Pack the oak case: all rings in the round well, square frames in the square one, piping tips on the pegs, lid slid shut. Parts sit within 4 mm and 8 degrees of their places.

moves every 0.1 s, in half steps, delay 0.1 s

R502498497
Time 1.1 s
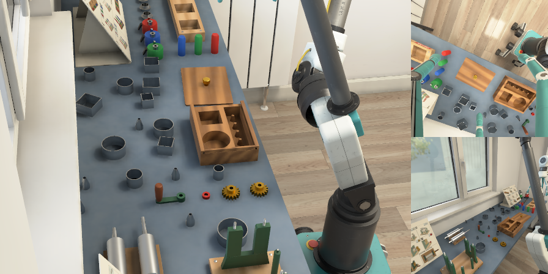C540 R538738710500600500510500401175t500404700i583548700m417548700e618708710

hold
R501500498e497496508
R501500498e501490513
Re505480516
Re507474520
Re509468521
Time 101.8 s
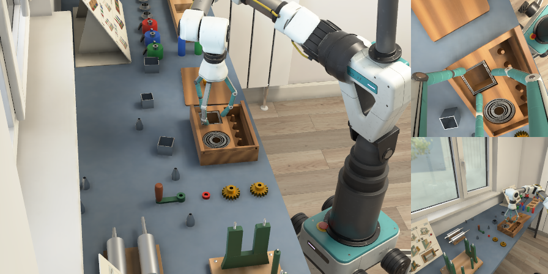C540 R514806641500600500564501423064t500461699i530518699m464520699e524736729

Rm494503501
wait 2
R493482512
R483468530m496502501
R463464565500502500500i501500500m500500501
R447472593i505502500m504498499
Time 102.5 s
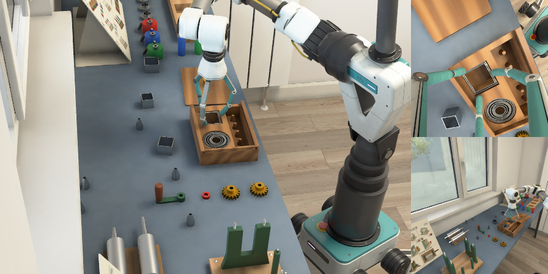C540 R513803643500600501564501423068t500461699i530518699m459523700e526737732

R434486615t500499500m505498499
R428494623500502500500
R427500625t500499501i501501501
R428502623502504501500
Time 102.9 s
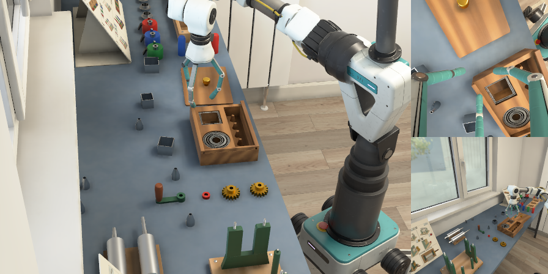C540 R501801661500600500563499422068t500460699i534520699m464521699e535750743

R426502622502504501500
R426500622502504501500
R425500623502504501500
R427502625502504501500e524532518
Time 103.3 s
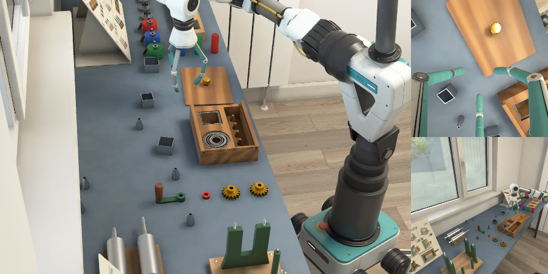C540 R489802681500600499561499421069t500459700i535520700m464521699e541760748

R427502625502504501500
R428502623503504502500
R428502623503504502500
R427504620
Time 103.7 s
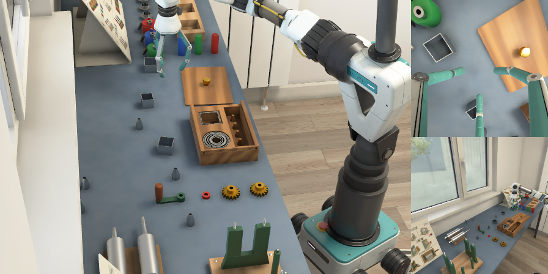C540 R476802701501600499560499420069t500459700i535520700m464521699e544763750

R437506607502502501500
R448510588
R469508556
hold
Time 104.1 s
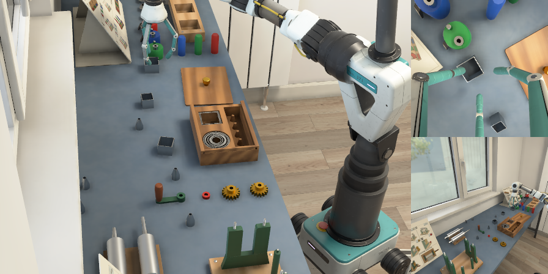C540 R465804718501600499559499419069t500459700i535520700m464521699e543762750

R497498508
hold
hold
hold
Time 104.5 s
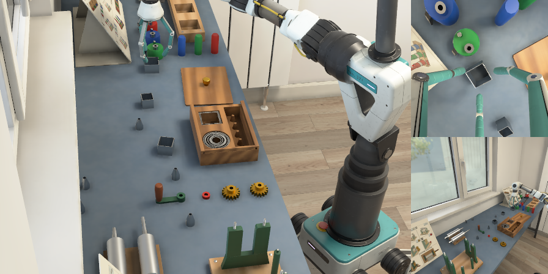C540 R464805721500600500559500419069t500459700i535520700m464521699e543762750

hold
R501516498
R501534498t500503500i498499500m502499500
R501544498t500504499i496497499m504498500
R503538500t500508498i490494498m510494498
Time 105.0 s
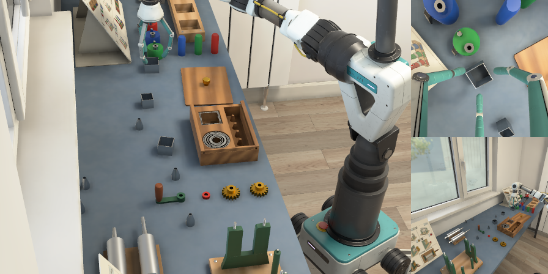C540 R464808721500600500559500419066t500461700i534520700m465520699e544764750

R503522500t500502500i498499500m502499500
Rt500498501i503502501m498501501
Rt500496501m496501501
Rt500502500i497498500m502499500
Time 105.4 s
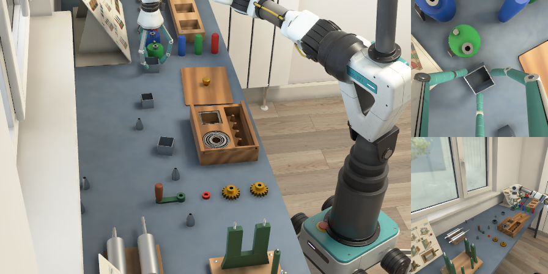C540 R463812721500600500559500419061t500463700i531518699m468519699e544765750

Rt500505500m504498500
Rt500505500m504498500
Rt500501500i500499500m500499500
Rt500505499i494496499m507495499
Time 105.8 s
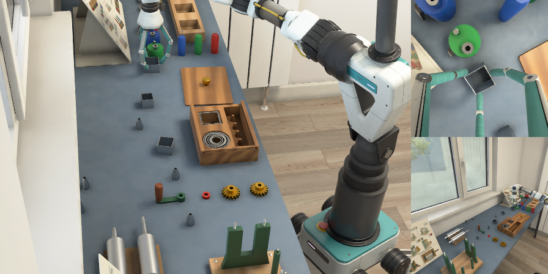C540 R463812721500600500559500419055t500466700i528516699m470518700e544765750

Rt500511498i487492497m514491497
R504494498t500514496i483490495m518489495
R505472496i484492496m517489495
R511448488t500513497i488494497m516487495
R524430463m516486495
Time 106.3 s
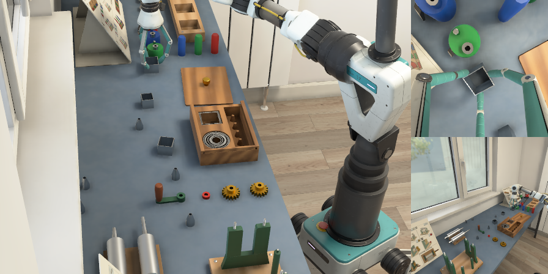C540 R464811720500600500559500419048t500468698i523513699m472518699e544764750

R545428434499500502500
R560442408498498503500
R569458395495498504500
R574474388495496504500m516485495
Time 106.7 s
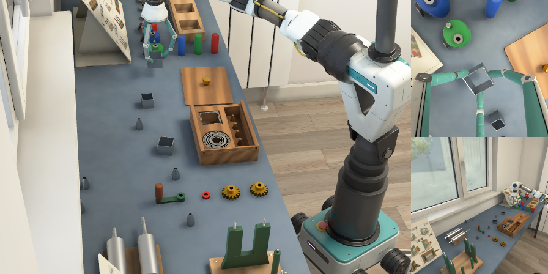C540 R470800710499600500559500419048t500468699i523513699m472518699e543763750

R575482387493496502500e500492503
R576486385493496502500e498490499
R576488385493498502500i489495497m515485495
R576488385493498502500
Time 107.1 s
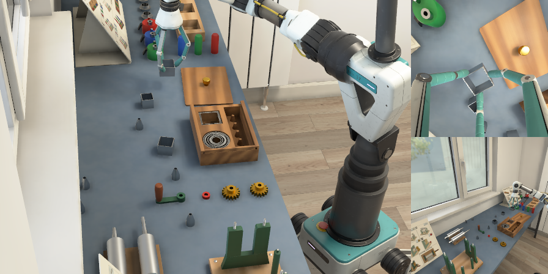C540 R482798692496600497561500421048t500468699i523513699m472517699e543762750

R576488385493498502500
R576488385493496502500
R576488385492496504500
R576488385492496504500
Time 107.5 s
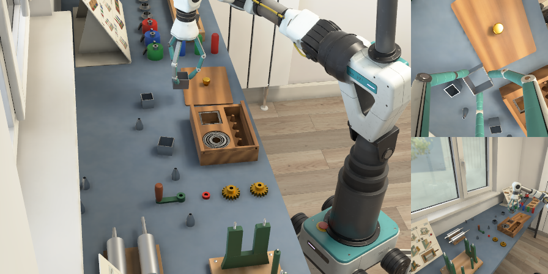C540 R494796673494600494562499421048t500468699i522514699m471517699e540757747

R576488385
R576490385493498502500i490494497m515484495
R574490385493498502500
R566496399e465442460
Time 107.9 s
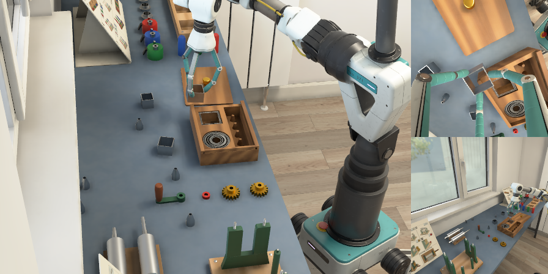C540 R506795654492599491563498422048t500468699i522513698m471517699e534746742

R554500418e467458461
R536502447t499512498i492495498e479478475
hold
hold
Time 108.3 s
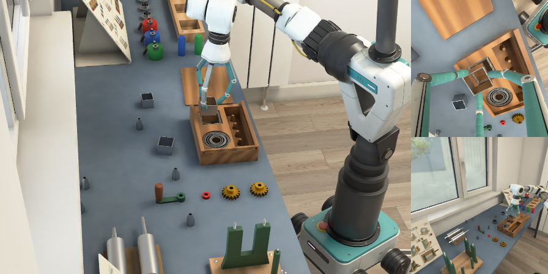C540 R514795641492599489563497423049t500467699i522513698m471516699e529739736

hold
Rt499514497i493495498m516485494
hold
R504504501499498502500
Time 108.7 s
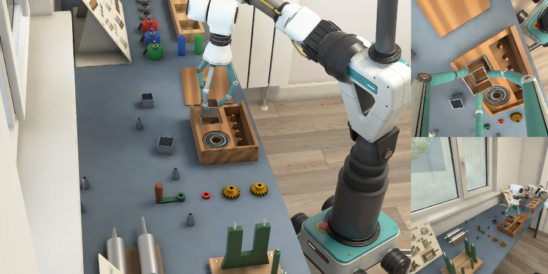C540 R514795641492599488563496423048t500467699i522513698m471516699e529739736

R509516504500496503500
R511522505
R509522504500498503500t499513497i494496498
R506516502
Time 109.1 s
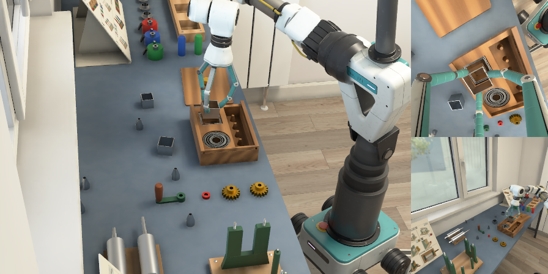C540 R515798642491599488565497424048t500467699i522513698m471516699e530741737

R506510502
R506508505
R508506506
R505512504504500498500
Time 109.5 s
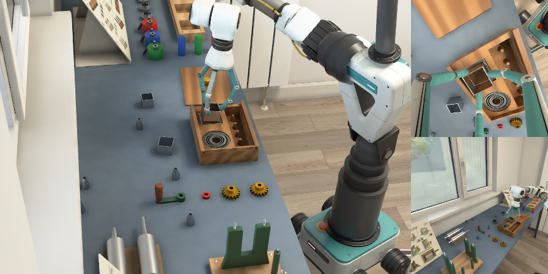C540 R515800642490599488565497424049t500467699i523512698m471516699e530743738

R501518498510500493500
R497522490518498489500
R496522482519498487500
R496518482517498490500
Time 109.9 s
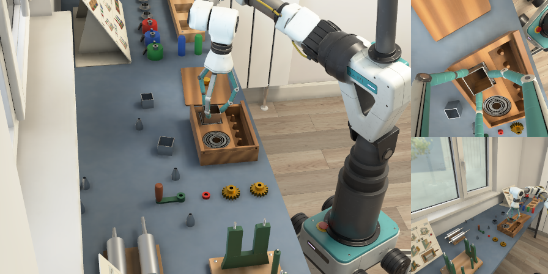C540 R515804642495600494565499424049t500467699i522513698m471516699e527738733

R499510487510498493500
R502504494t500507499i497498500m508492498
Rt500501500i500501500m500500501
Rt500499500i501501500m499500500
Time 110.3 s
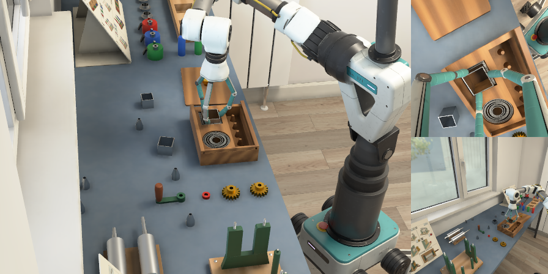C540 R515806641499600500566501425050t500466699i523513699m471516699e524735729

R503498500t500499500i501501500m499501500
Rt500499500i502501500m498501500
Rt500498500i502501500m497502500
Ri503501500
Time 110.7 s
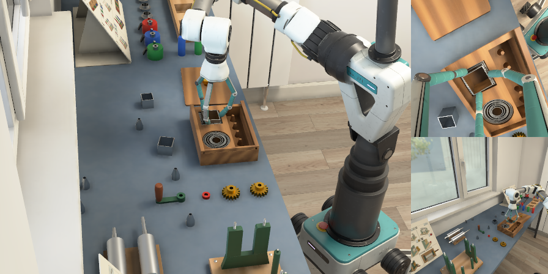C540 R515806641499600500566501425053t500464699i524514699m470517699e524735729

Rt500500499m496502500
Rt500501500i503501500
Rt500501500
Rt500501500m496503500
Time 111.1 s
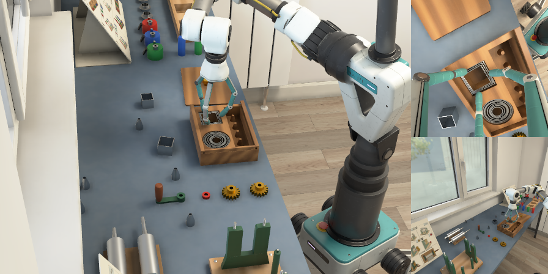C540 R515806641499600500566501425056t500464699i527515698m468517699e524735729

Ri499500500
Ri499500500
hold
Rm501499500
hold
R500496497m502499500
R493480490500502500500m502499501
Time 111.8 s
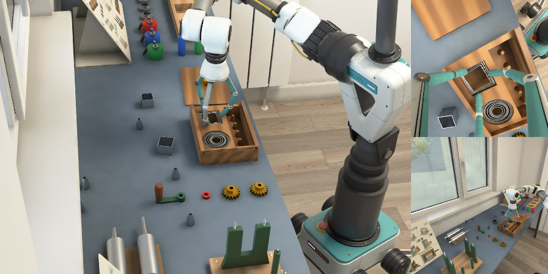C540 R515806641499600500566501425057t500464699i526515698m466519699e524735729

R480464480500504500500
R451460459500512500500t500499500i505503500m501500500
R425468440500522500500t500499501i505503501m501500500e469462440
R402482424500530500500e459464421
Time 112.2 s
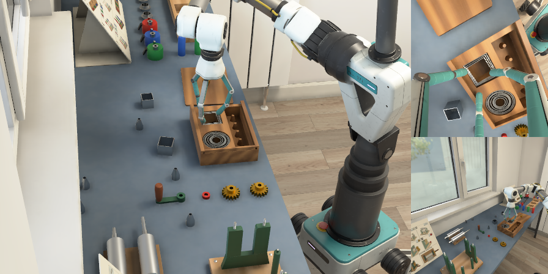C540 R508801636499600500562501421059t500464699i530517699m468518699e522730723

R395492416500534500500i502501501
R394498415499536502500i501501500
R397504417497534500500
R410516430499526502500
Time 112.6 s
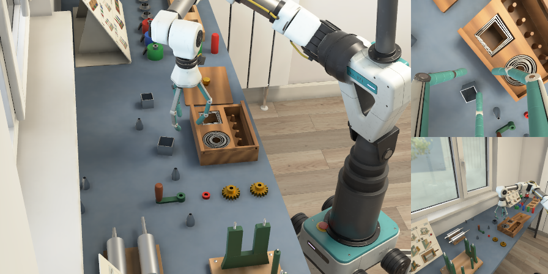C540 R491800622500600501545500411060t500463700i532518699m468518699e515724707

R431524445499518502500e471508437
R460522466e481512461
hold
hold
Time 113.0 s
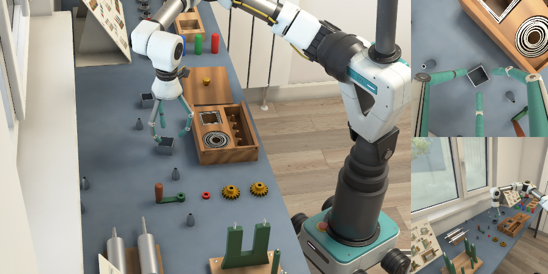C540 R482804615500600500538500408061t500463700i532518699m468518699e512724699

hold
hold
R502518501
R503536502t500502500i498499500m502499500
